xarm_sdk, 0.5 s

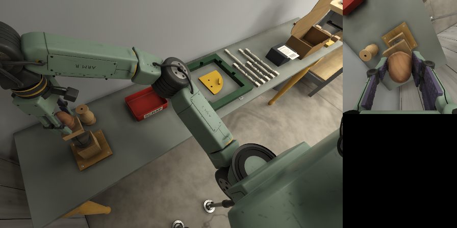R 600 392 246, 0 0 -100, -89 46 0, 47. Base. Camera 258 264 690, 43 -31 -85, -48 -87 8
arm.set_servo_cartesian([599.7, 392.0, 246.4, -179.9, 0.3, -117.5])
arm.set_gripper_position(332)
base.move(0.0, 0.0, 0.0)

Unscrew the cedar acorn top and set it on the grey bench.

arm.set_servo_cartesian([599.9, 393.2, 247.0, -179.9, 0.3, -129.2])
arm.set_gripper_position(404)
base.move(0.0, -0.1, 0.0)
